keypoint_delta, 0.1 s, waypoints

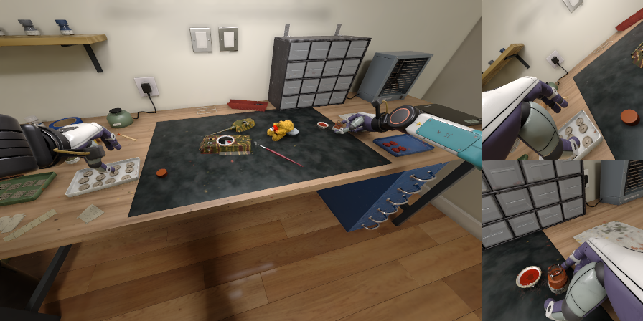R 416 341 606, -64 67 37, 50 0 86, 32, tips 15 13 122, 15 82 123, 6 36 86, -9 31 78, -18 33 69. L -321 254 306, -9 94 33, 24 34 -91, 50, tips 15 -15 122, 24 -80 123, 6 -80 123, -8 -31 78, -19 -32 70. Camera 356, 0 66 75, 100 0 0

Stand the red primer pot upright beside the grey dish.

R500499500503500503498500496t500501500i500500500m500500500r500500500l501500502 L500500500499498503501502495t500500500i500500500m500500500r499500500l501500501
